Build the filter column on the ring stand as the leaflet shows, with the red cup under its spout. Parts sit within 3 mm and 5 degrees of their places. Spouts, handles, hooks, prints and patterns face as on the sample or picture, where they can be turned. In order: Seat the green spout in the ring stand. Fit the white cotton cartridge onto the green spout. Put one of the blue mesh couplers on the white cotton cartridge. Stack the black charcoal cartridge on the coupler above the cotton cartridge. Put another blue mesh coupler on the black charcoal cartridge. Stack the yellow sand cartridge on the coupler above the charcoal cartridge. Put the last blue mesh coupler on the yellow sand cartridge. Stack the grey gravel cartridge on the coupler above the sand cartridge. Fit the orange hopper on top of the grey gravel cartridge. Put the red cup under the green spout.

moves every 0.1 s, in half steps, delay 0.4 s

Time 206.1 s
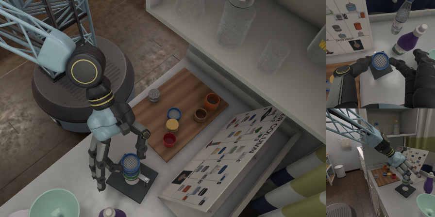C561 R488682312533579448416499445043t500465675i530596676m500532677r470594676e366581384

R500500500500500500500
hold
hold
hold
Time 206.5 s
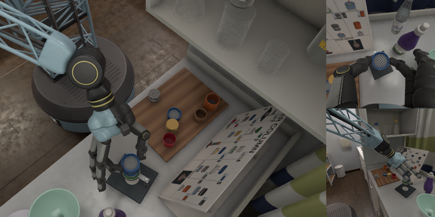C561 R488683312533579448416499445043t500465675i530596676m500532677r470594676e366581384

hold
hold
R502504501t500512497i500499500m500481495
Rt500504499m500493499
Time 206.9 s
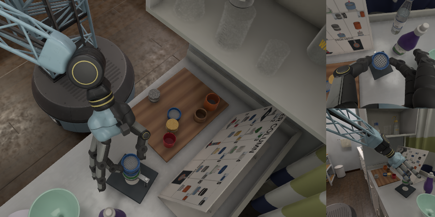C561 R488683312533579448416499445043t500465676i530596676m500532677r470594676e366581384

Rt500499500i500501500m500500501
R500502500502500501500i500501500m500501500
R500500500t500499500
Rt500499500m500500499
R500498500t500497500m500502499
Rt500492500i500509495m500507500r500510495
Rt500491500i500516491m500508500r500519489
Rt500495500i500520487r500520489
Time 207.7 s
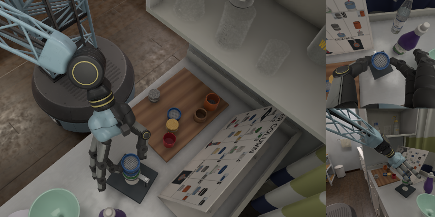C561 R488683312533579448416499445047t500463676i530596676m500534678r470594676e367581384

Ri500518487m500503500r500519487
R499500502i500512490r500512491
R495496509i500509493r500509493
R490494518
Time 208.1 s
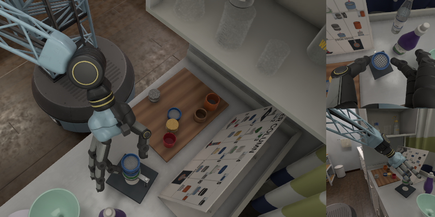C561 R488683312533579448416499445058t500458676i530604672m500539678r470602672e367581384

R485490537498500499500
R483490555496502499500r500501499e473490518
R494498570494506498500e480504508
R514510575494508498500e496520492
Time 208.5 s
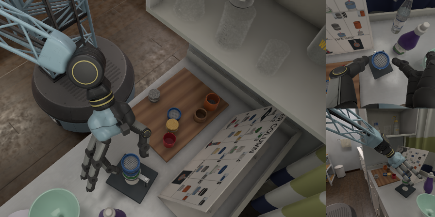C561 R488683313533579448416499445063t500456676i530622659m500542678r470621660e366580384

R537528575491510497500e523542472
R556540570487512495500e550562454
R567546568487514495500e577576444
R572548568486514497500e592578443
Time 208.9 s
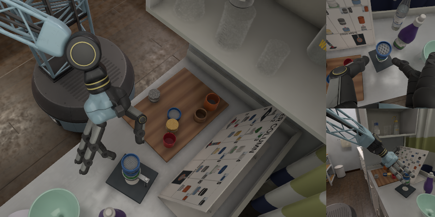C561 R485681324532577445415498447063t500456676i530624657m500542678r470624657e361579387

R572550568484514497500
R572550568485514495500
R568548566487514495500e623576463
R561546562487514495500e620574472
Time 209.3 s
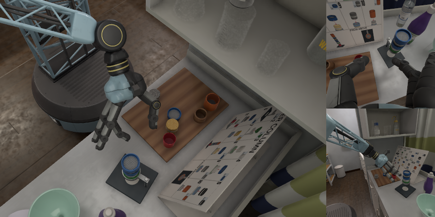C561 R496689339529571436411496455063t500456676i530624657m500542678r470625657e371591379

R550538549489510496500e601564484
R538528537492508499500
R524516523
R513508511498502499500
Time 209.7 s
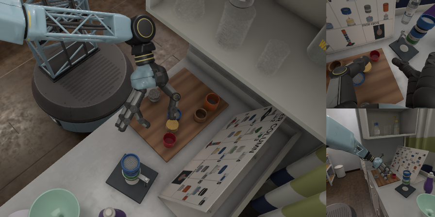C561 R511699354524563426406495465063t500456676i530624657m500542678r470625657e395607369

R505504504
hold
hold
hold
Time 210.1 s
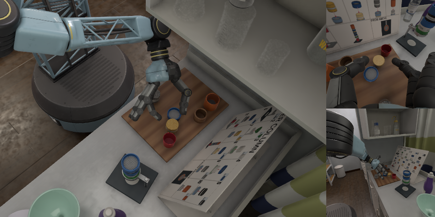C561 R519705362521558421404495471063t500456676i530624657m500542678r470625657e412617366

R500504494t500501500m500499500
R503510486t500505500m500495500
R503522480
R505534479t500505500
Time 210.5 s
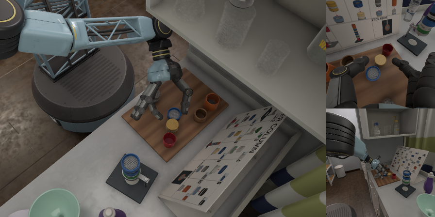C561 R520706362521557421404495471063t500456676i530624657m500542678r470625657e414618366

R505540485t500505500m500496500
R501538492t500505500m500496500
R500526500t500505500m500496500
R499514502t500505500m500496500e501518498
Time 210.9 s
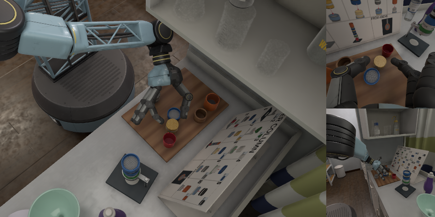C561 R521710359521557421404495471056t500459676i530624657m500538678r470625657e414619366

R500506500500502500500t500505500m500496500
Rt500505500m500496500
Rt500505500m500496500
R499498502t500501500m500499500
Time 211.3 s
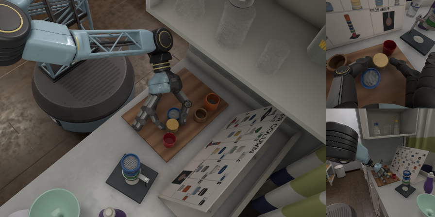C561 R521716358521557421404495471047t500464676i530624657m500534678r470625657e415623366

R500490500t500505499i500498501m500490498r500497503
R500478500t500511496i500495504m500481494r500493506
R495458496500498500500t500516495i500492506m500475492r500493506
R487440489500496500500i500492506r500492506
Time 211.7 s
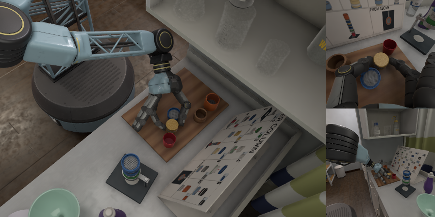C561 R521717358520557421404495472040t500468676i530624657m500532678r470625657e415625366

R474428476500494500500t500517495i500492506m500475492r500492506e443440505
R462428463500492500500i500492505r500492506e420436510
R448432450500488500500i500492505m500476492r500492505e402430519
R440436443500486500500i500492505r500492505e389426527
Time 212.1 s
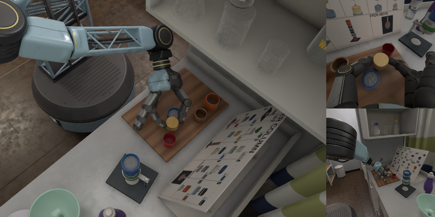C561 R520710357521557421404495471037t500469675i530618662m500530677r470619662e414621366

R434438441500486500500i500492505r500492505e384428536
R435438439500484500500i500492505r500492505e385430544
R435438439498484499500i500492504r500493504
R435440439498486499500i500492504r500496502
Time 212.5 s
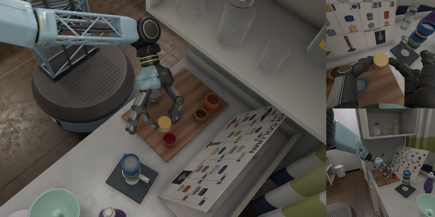C561 R511695348526557422407495464037t500469675i530609668m500530677r470609669e397607368

R436442440500486500500e410440557
R443446440500486500500i500496502r500498500
R456464438501488498500
R475484438500490500500t500516495r500497501
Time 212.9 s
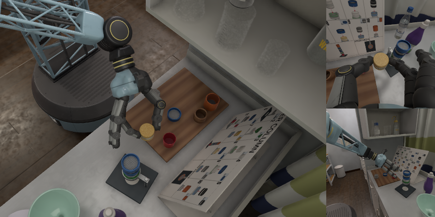C561 R497682335535557426411495454037t500470675i530599674m500530677r470600674e373591378

R495504443500494500500r500497501
R510518455
R512518472e508528484
R507510486e503520491
